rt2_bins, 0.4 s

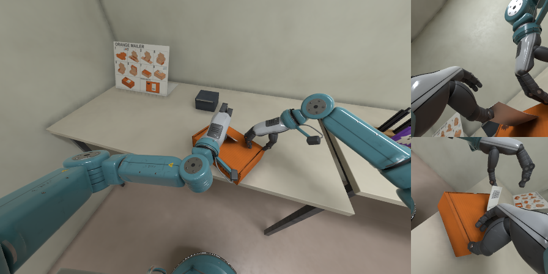R 530 -164 92, 0 0 -100, 21 98 0, 38, tips 15 20 124, 21 73 125, 4 73 125. L 540 -29 191, 80 -18 -57, -54 18 -82, 60, tips 15 -9 124, 21 -84 125, 4 -84 126. Base. Head 5 47. Camera 181 7 501, 68 6 -73, 9 -100 0

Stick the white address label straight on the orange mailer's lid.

0 128 126 141 128 128 128 153 128 128 128 128 128 128 128 128 128 128 128 128 128 128 128 95 128 128 128 128 128 128 128 128 128 128 128 128 128 128
